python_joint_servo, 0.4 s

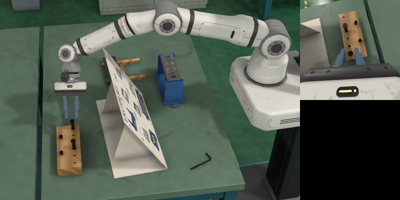R joints 8 71 47 39 67 74, 809 26 949, 9 58 -81, 99 -17 -1, 26. Torso joints 601. Base. Camera 807 1393 2195, -16 -74 -66, -98 20 1
arm.servo_j([0.140, 1.235, 0.818, 0.689, 1.176, 1.300])
arm.gripper.move(0.026)
torso.move(0.601)
base.move(0.000, 0.000, 0.000)

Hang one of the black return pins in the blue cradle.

arm.servo_j([0.140, 1.266, 0.808, 0.695, 1.158, 1.284])
